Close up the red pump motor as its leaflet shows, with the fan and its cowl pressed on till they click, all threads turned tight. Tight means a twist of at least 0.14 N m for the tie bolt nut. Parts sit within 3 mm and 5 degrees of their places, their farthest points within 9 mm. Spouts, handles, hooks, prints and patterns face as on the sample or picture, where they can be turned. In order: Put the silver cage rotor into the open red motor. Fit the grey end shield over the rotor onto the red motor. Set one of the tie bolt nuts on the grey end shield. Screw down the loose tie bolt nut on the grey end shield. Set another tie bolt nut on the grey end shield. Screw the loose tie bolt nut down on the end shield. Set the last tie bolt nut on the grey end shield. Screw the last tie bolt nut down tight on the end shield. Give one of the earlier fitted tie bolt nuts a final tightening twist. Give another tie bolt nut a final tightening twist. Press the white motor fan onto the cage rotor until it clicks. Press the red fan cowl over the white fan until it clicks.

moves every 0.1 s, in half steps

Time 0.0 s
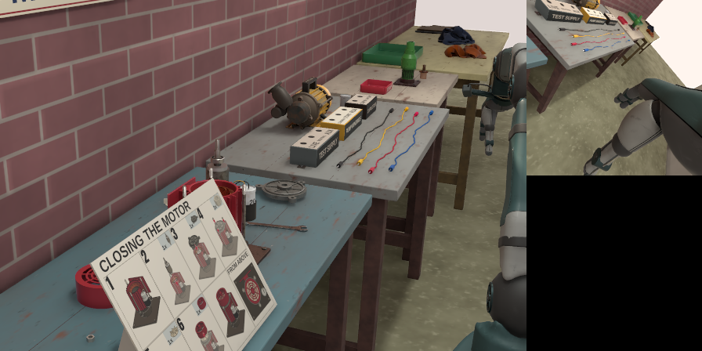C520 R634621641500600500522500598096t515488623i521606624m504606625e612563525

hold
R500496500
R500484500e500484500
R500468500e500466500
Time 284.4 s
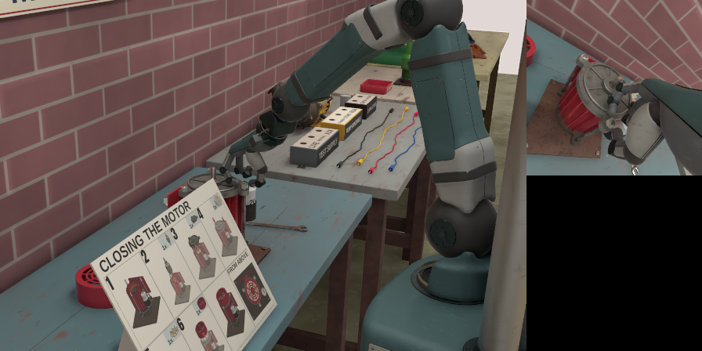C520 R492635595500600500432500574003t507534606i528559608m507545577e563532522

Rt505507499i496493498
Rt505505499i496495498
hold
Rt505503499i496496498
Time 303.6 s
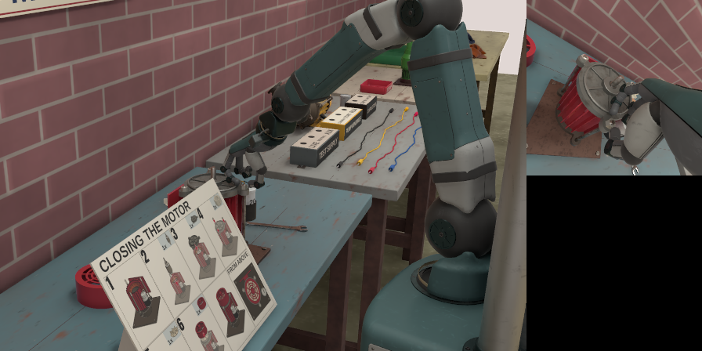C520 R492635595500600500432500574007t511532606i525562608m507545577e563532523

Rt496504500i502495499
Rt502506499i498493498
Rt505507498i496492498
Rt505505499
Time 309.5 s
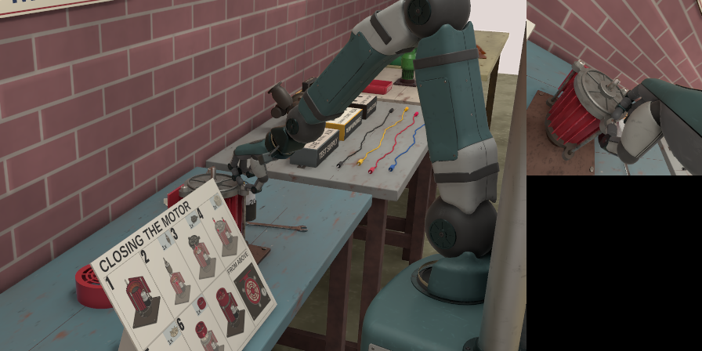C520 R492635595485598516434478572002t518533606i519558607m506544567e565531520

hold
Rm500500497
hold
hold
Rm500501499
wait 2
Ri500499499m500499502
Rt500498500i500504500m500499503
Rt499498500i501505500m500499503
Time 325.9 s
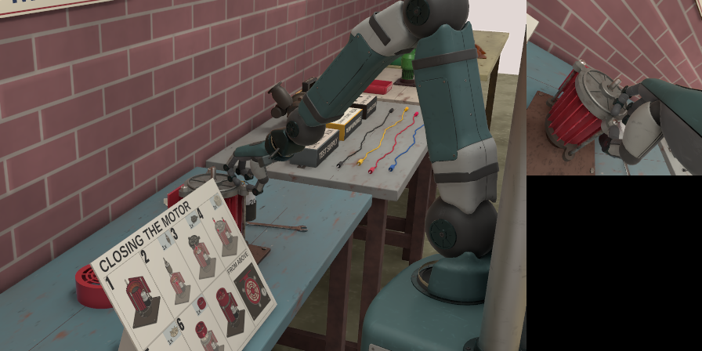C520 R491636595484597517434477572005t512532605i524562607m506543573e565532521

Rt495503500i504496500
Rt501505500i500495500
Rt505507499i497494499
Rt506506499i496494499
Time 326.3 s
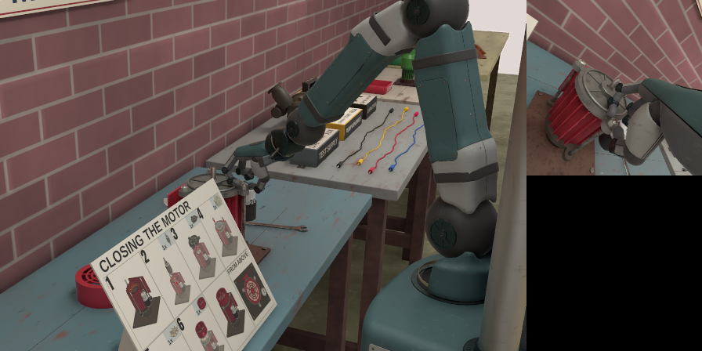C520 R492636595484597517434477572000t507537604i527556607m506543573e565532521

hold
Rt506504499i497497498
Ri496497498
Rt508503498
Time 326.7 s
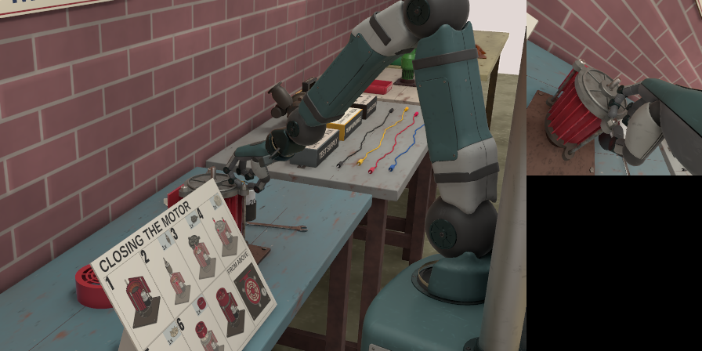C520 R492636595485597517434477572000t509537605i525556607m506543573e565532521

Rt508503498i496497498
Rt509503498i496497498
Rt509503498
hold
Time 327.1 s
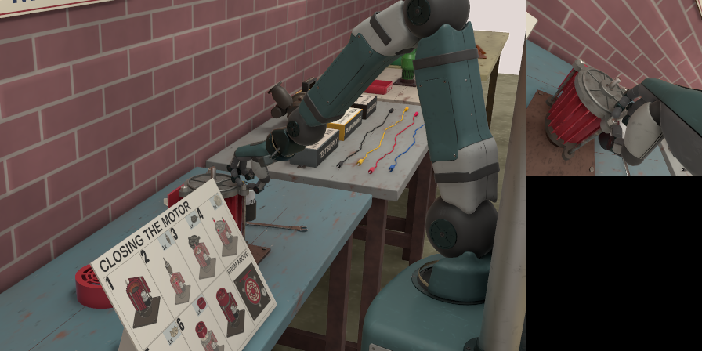C520 R492636596485597517434477572000t511536605i520559608m506543573e565532521

hold
Rt508501499i499499499
Rt508497500i499503500
Rt507496500i499505500
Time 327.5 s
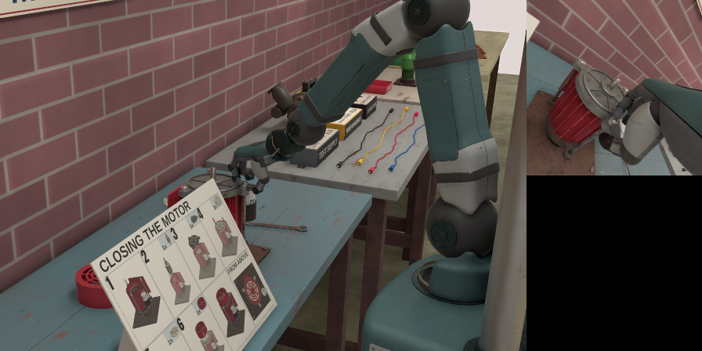C520 R492636595485597517434477572002t515535605i518560608m506543573e565532521

hold
Rt502498501
Rt500499501i500503501
Rt499499501
Rt500499500i500499500
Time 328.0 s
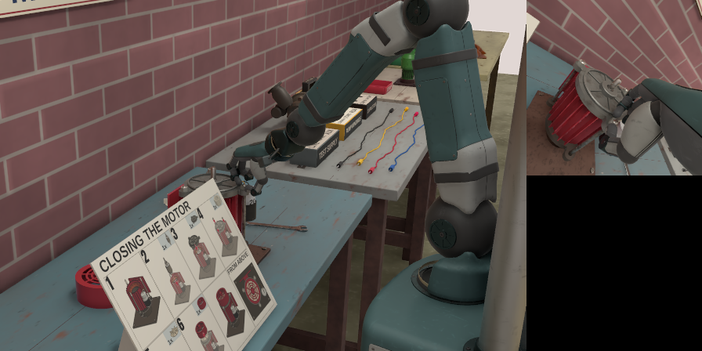C520 R491636595484597517434477572006t518532604i518562606m506543573e565532521

Rt499498502i499501501m500500501
Rt499497502i499502501
Rt499497503
R502502501502496494500i499503501
R500496500507490490500t499497503
R500492500512484486500i500501501
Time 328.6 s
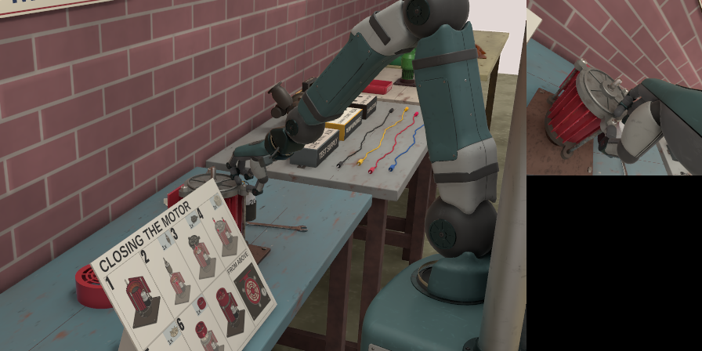C520 R492636596487597519431478569009t518530606i517565608m506543574e565531520

R500492500516480484500t499497502
R498494499518478485500t500499500i500499500
R498498499518480485500t500501499
R498504499515484489500
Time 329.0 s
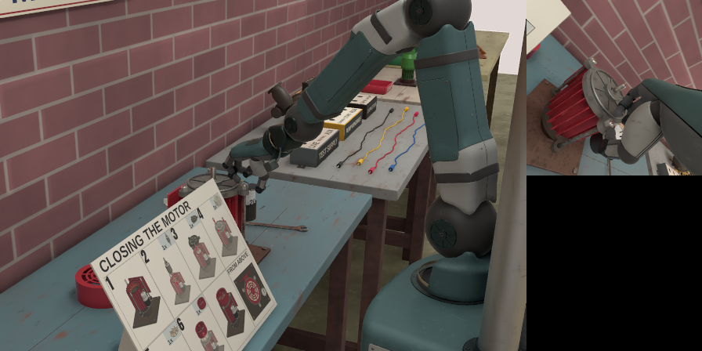C520 R492634596494595530419478555011t517528607i517565608m506543574e566531519

R498512499510490492500
R500512500505494496500
hold
hold
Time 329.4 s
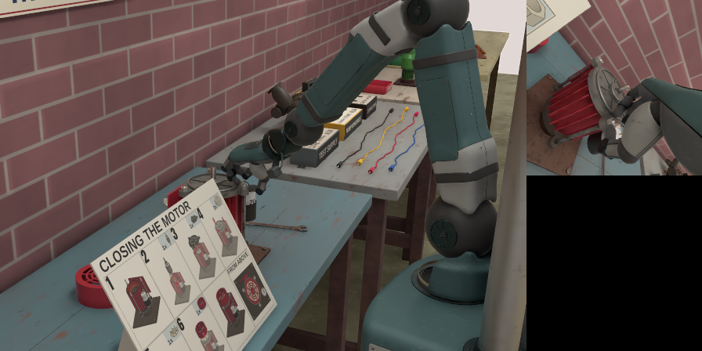C520 R492635596496594534416478549010t517529607i518565607m506543574e565531520

Rt500502499i500498500
Rt501500500i500495501
hold
Ri500495501
Ri501495500
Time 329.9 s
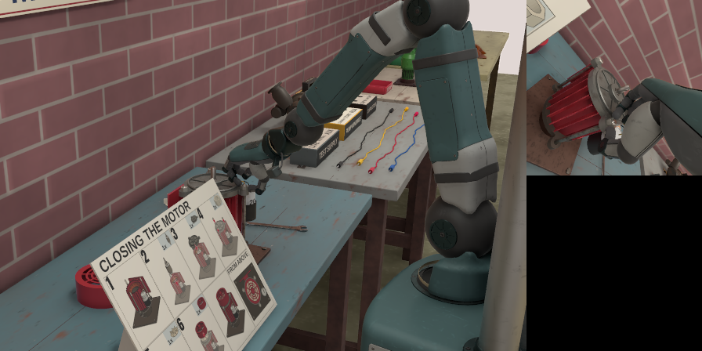C520 R492635596496594534416478549008t518528607i518560608m506543574e565531520

Ri501495500
Rt500502499i500499499
Rt500510496i501492495m500500498
Rt501518491i503485490m500500497
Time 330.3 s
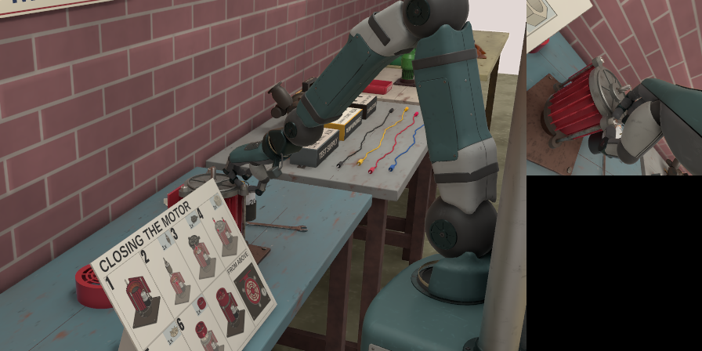C520 R492636596496594534416478549006t518530607i518559608m506543574e565531520

Rt502521489i504481488m500500497
Ri504481487m500500497
Rt502520488m500500497
Rm500500497
Rm500500497
R499500502500500500500m500500497
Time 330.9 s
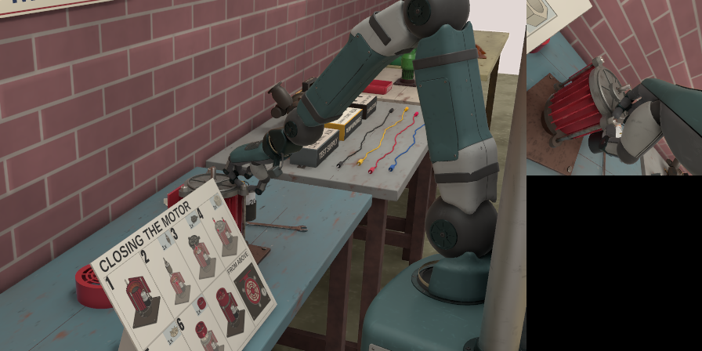C520 R492636596496594534416479549005t518531607i519559608m506543567e565531520

Ri504480486m500500497
Rm500500497
Rm500501498
Rm500501498
Rm500501499
Rm500501499
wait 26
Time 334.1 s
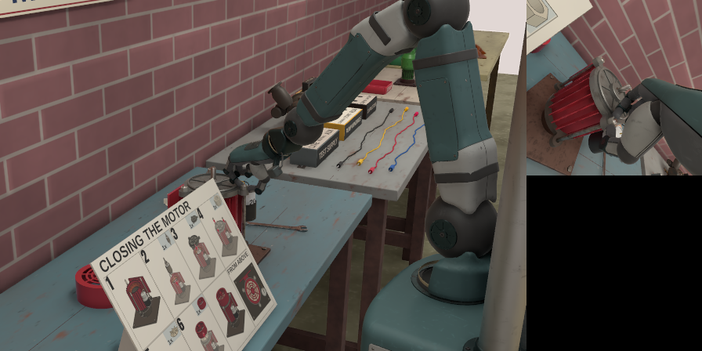C520 R492636596497594534415479549006t518531607i518559608m506545563e565531520

R499502502497506505500
R498504503493510510500
R498504503488516514500t502520487
R498504503484520516500
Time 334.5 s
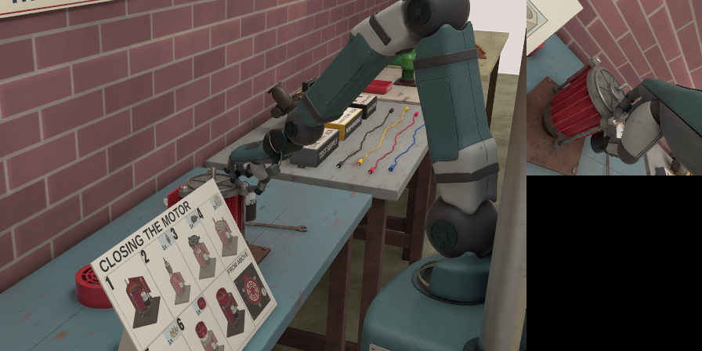C520 R492636596494595529420478556006t517531607i518559608m506545563e565531520

R498504503480522518500i504480486
R498504503480524518500i504480487
R498506503482524519500
R499506504483524520500
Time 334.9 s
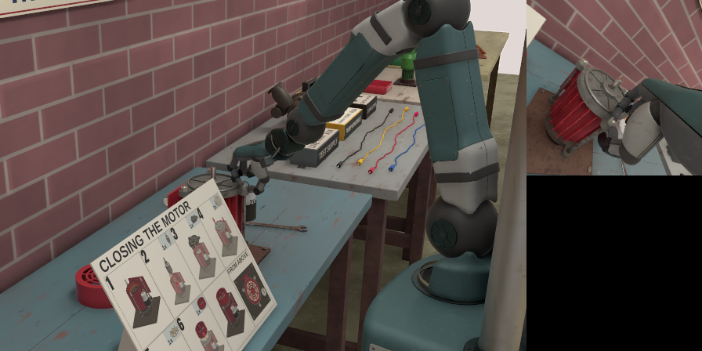C520 R492636595485597518433477571006t514532608i519560609m506545563e565531520

R499506504486520517500
R498506506489516512500t508520486
R498506506494510508500
hold
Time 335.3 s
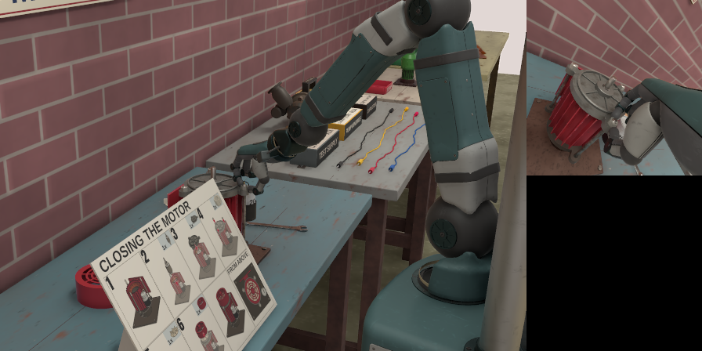C520 R492636595478597512443477579005t512532608i519560609m506545563e565531521

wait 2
Rt510520486
hold
R497502500500500500500
hold
Rt510520486i504480486
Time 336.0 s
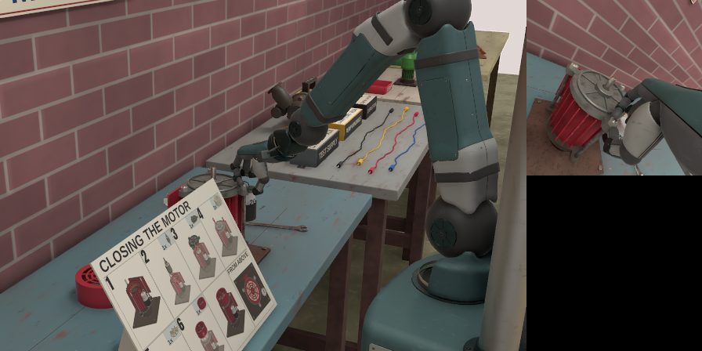C520 R492636595478597512443477579005t513532608i519560609m506545563e565531520

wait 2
Rt505511494i502489494
Rt499500500i501500500
Rt500498500i500502500
Rt500495500i500504500
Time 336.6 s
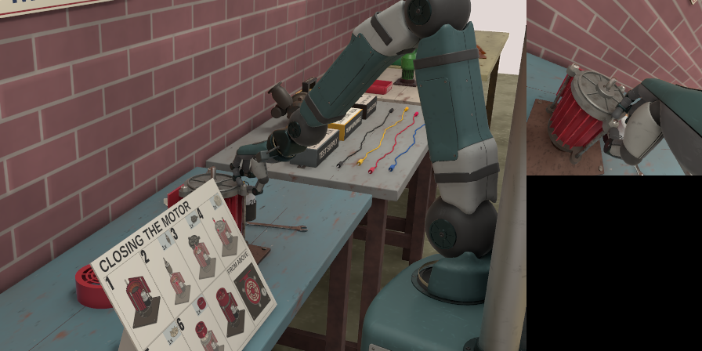C520 R491636594478597512443477579006t512531608i518561609m506545563e565531520

Ri500504500
hold
Rt501500500i499504501
hold
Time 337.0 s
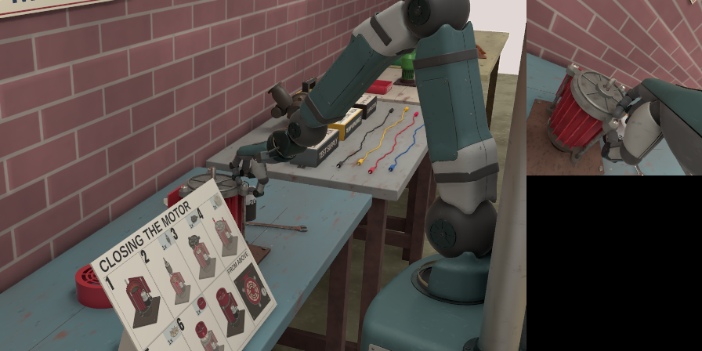C520 R491636595478597512443477579012t512527608i518563608m506545563e565531520

Rt500501500i499503501
Ri500503501
hold
hold
R498500503503494495500i500502501
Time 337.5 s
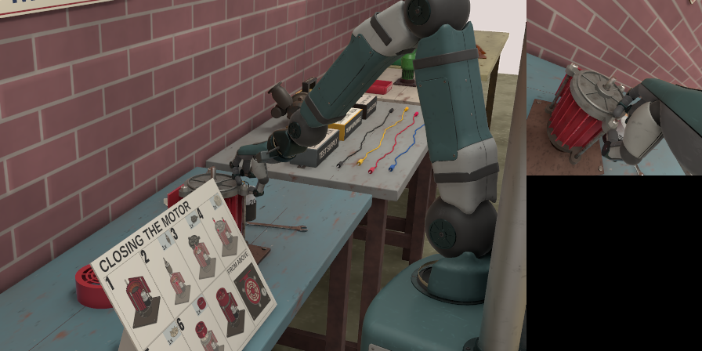C520 R492636595478597512443477579012t512528608i518565609m506545563e565531520

R498498503510488490500
R498496503513482485500
R499494502515478482500
R500494500518478481500i500500501
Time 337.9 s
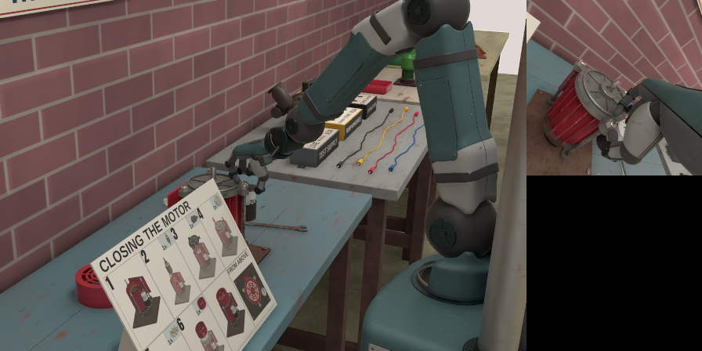C520 R492635596487597520430477568013t512528608i518567610m506545563e565531520

R498496499520478482500t502500500i500499500m500499503
R498500499519478484500t503501499i499498498m500499506
R498502499518480485500t504501499i500498498
R500504497514484490500m500500506
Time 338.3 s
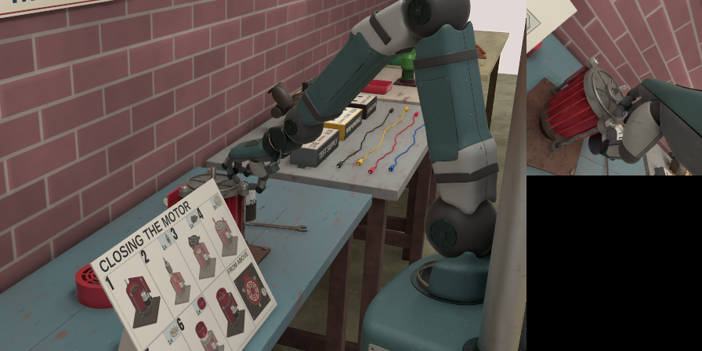C520 R492635596494595532418477553011t516529607i518565608m506544568e565531520

R500504497509490494500m500500506
R500504500505496496500t501500500
Rt501500500
R500500500500500500500
Rt501504500i500495500m500500501
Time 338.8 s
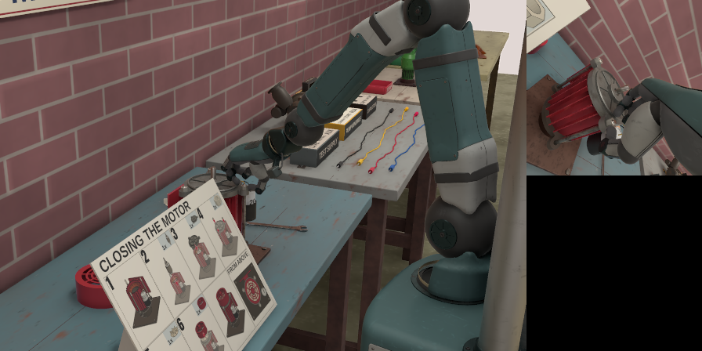C520 R492635596495594535416477549010t517529606i518565608m506544573e565531520

hold
Rt500504500i500495500
Ri501495500
Rt500497500i501495500
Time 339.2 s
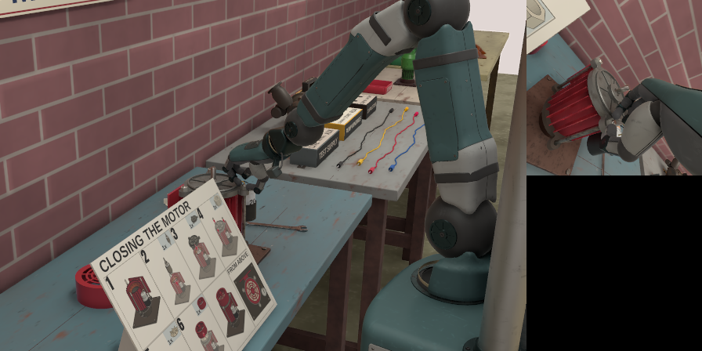C520 R492635596495594535416477549003t518533606i518559608m506544574e565531520

Ri501495500
Rt500503498i500496497
R500502500t501512495i502490493m500500497
Rt502519490i503484488
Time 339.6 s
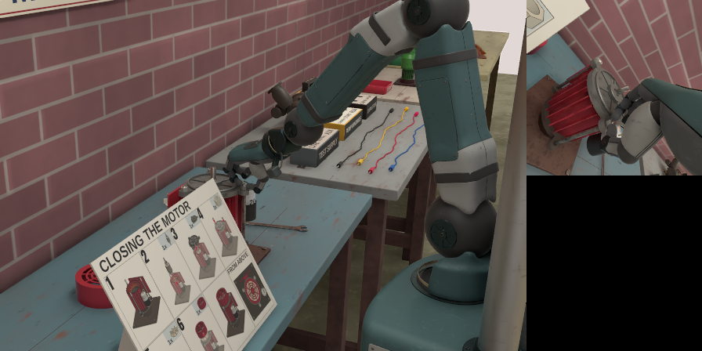C520 R492635596495594535416477549003t518533606i519557608m506544574e565531520

Rt502520489i504482487m500500497
Rt502521488i503480486m500500497
Ri504480485m500500497
Rm500500497
Rm500500497
hold
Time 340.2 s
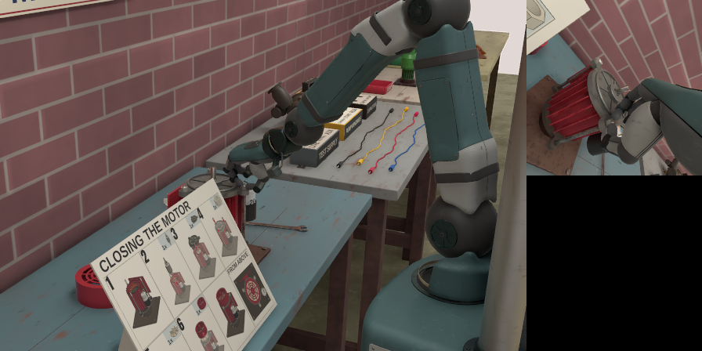C520 R492635596495594535416477549002t517534606i518557609m506544567e565531520

Rm500500497
R499502502496504502500
R500502503491510506500m500500497
R500502503485516511500
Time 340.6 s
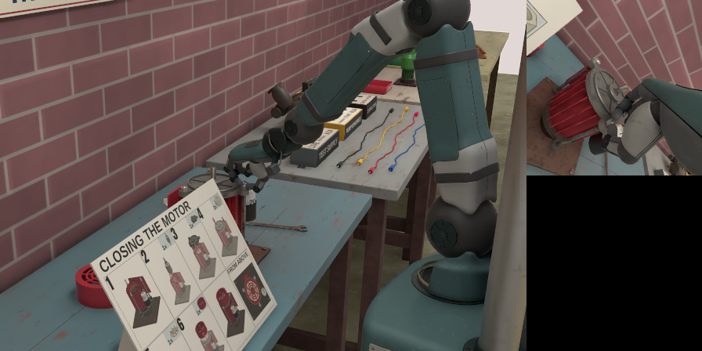C520 R492635596494595532418478553002t517534607i518557609m506544564e565531520

R500502503482520515500
R500502503480524518500
R500504503480526518500
R500504503482524519500
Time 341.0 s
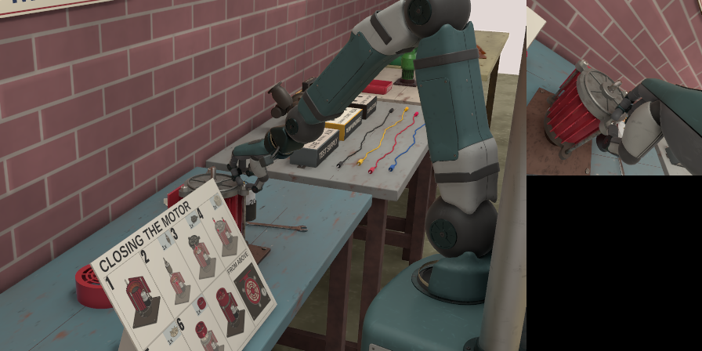C520 R492635595487597520430477568002t515534607i518557609m506544563e565531520

R500504503483524520500
R500504503486520517500
R500504503489516512500
hold
